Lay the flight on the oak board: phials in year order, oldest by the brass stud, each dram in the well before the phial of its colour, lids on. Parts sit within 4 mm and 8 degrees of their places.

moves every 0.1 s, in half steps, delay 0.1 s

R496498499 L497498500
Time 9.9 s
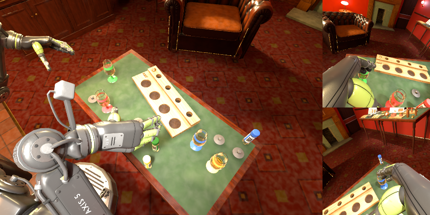C558 R481601307514563577597508477096t515488623i521606624m504606625r487607622l472604602e478618226 L393629387562566459443503418096t515512623i521394624m504394625r487393622l472396602e308660370

R496492499 L496492499
R497478500e500482500 L497480497e500482500
R497462500e500466500 L497464497e498466499
R496450499e500452500 L497450500e502454501
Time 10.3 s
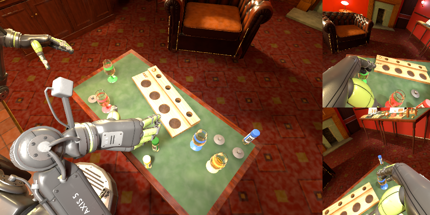C558 R481598307513563577597508477096t515488623i521606624m504606625r487607622l472604602e478616226 L393626387562566459443503418096t515512623i521394624m504394625r487393622l472396602e308658370

R496446499e500448497 L497448500e502452504
R497452500e500454500 L497452500e502456501
R498454499e500456500 L496454499e500456500
R497456497e500460500 L497456497e498460499
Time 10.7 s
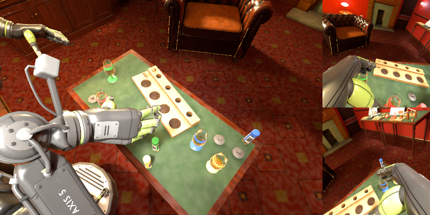C558 R481588307513563577597508476096t515488623i521606624m504606625r487607622l472604602e478606225 L393615388562566459443503418096t515512623i521394624m504394625r487393622l472396602e308648371

R496464499e500468503 L497464497e497464495
R496478499 L496480499e495478493
R496492499
hold
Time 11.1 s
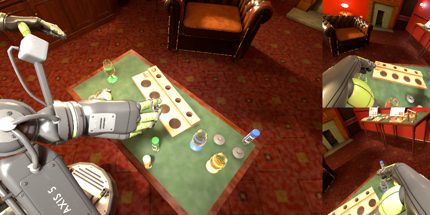C558 R481582307513563577597508477096t515488623i521606624m504606625r487607622l472604602e478599226 L393610388562566459443503418096t515512623i521394624m504394625r487393622l472396602e308641370

hold
hold
hold
B500497500
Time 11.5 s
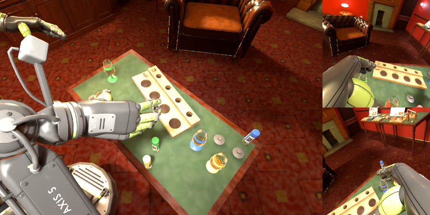C558 R481582307513563577597508477096t515488623i521606624m504606625r487607622l472604602e478599226 L393610387562566459443503418096t515512623i521394624m504394625r487393622l472396602e308641370

B501489499
B501479497
B502470496
B503461495
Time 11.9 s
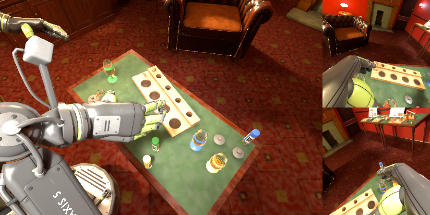C558 R485581305514563576597507476096t515488623i521606624m504606625r487607622l472604602e482599223 L398610386562566458442503418096t515512623i521394624m504394625r487393622l472396602e312641368

B503453494
B503448494
B503444493
B504442493
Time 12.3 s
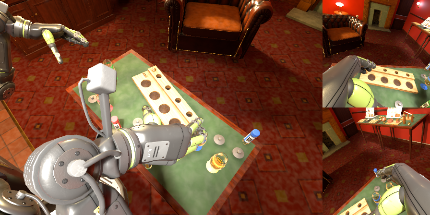C558 R506582294515563576596508474096t515488623i521606624m504606625r487607622l472604602e499599214 L420610376561566457441503419096t515512623i521394624m504394625r487393622l472396602e332641361

B504442493
B503444493
B503446493
B503451494
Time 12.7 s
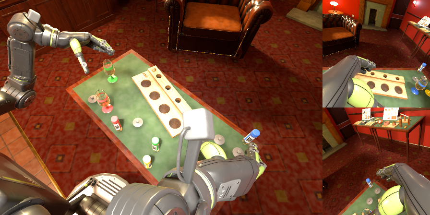C558 R530582280517563576596508472096t515488623i521606624m504606625r487607622l472604602e521599201 L446610364560566456439502421096t515512623i521394624m504394625r487393622l472396602e357641352

B503456495
B502465496
B501474497
B501483498
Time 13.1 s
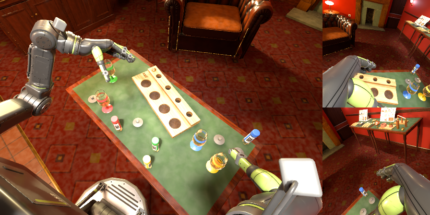C558 R547582270518563576595508471096t515488623i521606624m504606625r487607622l472604602e537598190 L464610356559567455438503422096t515512623i521394624m504394625r487393622l472396602e375641344

B501493499
hold
hold
hold
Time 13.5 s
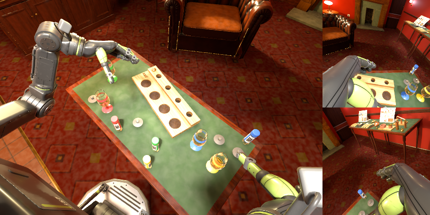C558 R548582269518563576595508471096t515488623i521606624m504606625r487607622l472604602e541598188 L466610355560566455438503422096t515512623i521394624m504394625r487393622l472396602e379641342

hold
hold
hold
hold
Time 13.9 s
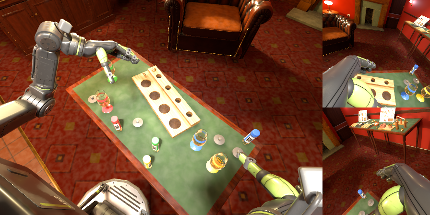C558 R549582269518563576595508471096t515488623i521606624m504606625r487607622l472604602e541599188 L466610355560566455438503422096t515512623i521394624m504394625r487393622l472396602e380641342

hold
L496498499 E501500
E514505
E534514
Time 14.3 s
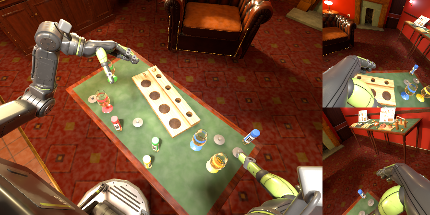C558 R548582269518563576595508471096t515488623i521606624m504606625r487607622l472604602e541599188 L466610355560566455438503422096t515512623i521394624m504394625r487393622l472396602e380641342

E549520
E545518
hold
hold
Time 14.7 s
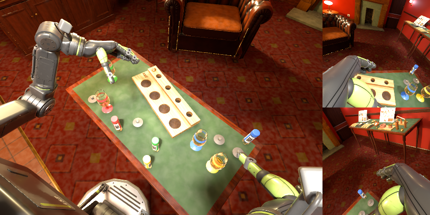C558 R549582269518563576595508471096t515488623i521606624m504606625r487607622l472604602e541599188 L466609355560566455438503422096t515512623i521394624m504394625r487393622l472396602e380641342

hold
hold
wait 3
R503502503t500511501i500489501m500488500r500488500l500491504 L491502505500496500500t500489501i500511501m500512500r500512500l500509504
R512508508500498500500 L482506510500492500500
